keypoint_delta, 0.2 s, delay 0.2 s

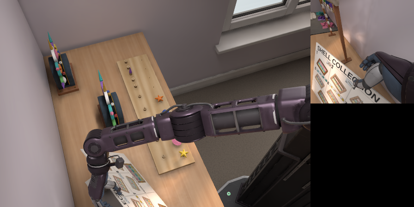R -124 948 261, 49 86 -15, -57 18 -80, 36, tips 12 15 105, 17 64 106, 3 63 105, -10 64 102, -23 66 92. Base. Camera 1215, 0 84 54, 100 0 0

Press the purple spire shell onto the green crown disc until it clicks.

R489473490501500504496501497t500500500i500501500m500499500r499500500l500500500 B500500500
